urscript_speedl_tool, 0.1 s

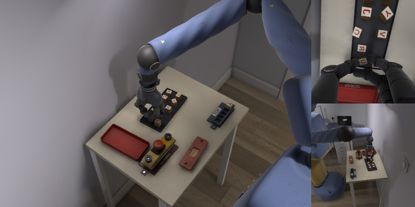R -61 1250 954, 0 100 0, 87 0 -49, 0, tips 0 -21 177, 15 17 179, -15 -14 154. Camera 1294, -2 77 63, 100 3 0

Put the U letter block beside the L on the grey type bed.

speedl(in_tool([0.006, 0.003, -0.055, 0.00, 0.00, 0.00]), a=5)
rq_move(255)
set_thumb([0.000, 0.000, 0.000])
set_index([0.000, 0.000, 0.000])
set_middle([0.000, 0.000, 0.000])
